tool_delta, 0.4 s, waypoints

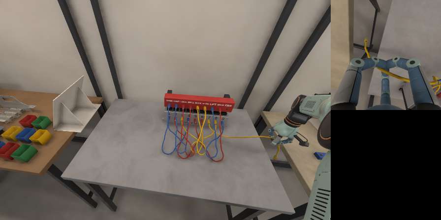R 569 593 419, 0 100 0, -93 0 36, 0, tips 0 -6 132, 4 3 132, -6 2 132. Base. Camera 1565, 0 66 75, 100 0 0

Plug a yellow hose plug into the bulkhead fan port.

R503502442500500497520t500518484i476485473m523488475
